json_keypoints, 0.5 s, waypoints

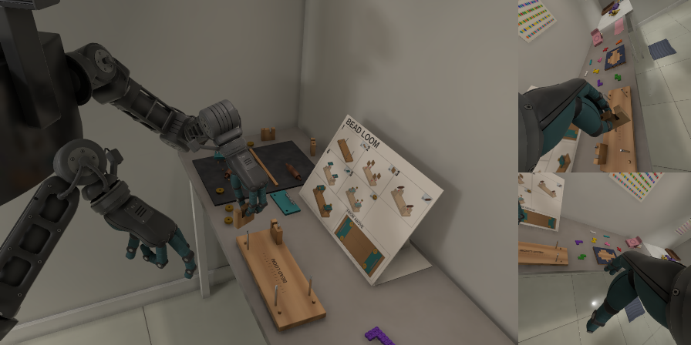R 434 -155 298, 0 0 -100, 100 0 0, 96, tips 15 -12 123, 24 105 124, 6 106 125, -10 40 66. L 494 144 206, -1 1 -100, -91 42 1, 12, tips 15 -32 124, 24 -58 125, 6 -60 125, -10 -43 55. Base. Camera 769 -633 866, -25 79 -56, 95 31 0
{"right": {"points": [433.6, -154.8, 418.1, 375.9, -154.7, 298.0, 491.8, -154.7, 298.2], "thumb": [15.0, -12.3, 123.0], "index": [23.7, 105.4, 124.3], "middle": [6.1, 106.3, 125.3], "ring": [-10.2, 40.0, 66.4]}, "left": {"points": [495.1, 143.7, 326.4, 479.9, 151.0, 206.6, 508.6, 137.6, 206.3], "thumb": [14.6, -32.4, 124.0], "index": [24.1, -58.3, 125.5], "middle": [6.1, -59.8, 124.8], "ring": [-9.9, -42.7, 55.4]}, "base": [0.0, 0.0, 0.000]}

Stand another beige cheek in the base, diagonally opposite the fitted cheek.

{"right": {"points": [432.5, -154.6, 417.6, 374.5, -154.7, 297.6, 490.5, -154.6, 297.6], "thumb": [14.9, -12.0, 123.1], "index": [23.1, 105.6, 124.3], "middle": [5.9, 106.3, 125.3], "ring": [-10.2, 40.0, 66.3]}, "left": {"points": [493.6, 143.9, 325.9, 483.6, 148.7, 206.0, 501.7, 140.3, 205.8], "thumb": [16.1, -42.2, 120.8], "index": [22.8, -51.9, 123.4], "middle": [6.0, -56.4, 123.4], "ring": [-9.8, -42.0, 55.9]}, "base": [9.9, 7.9, -0.038]}
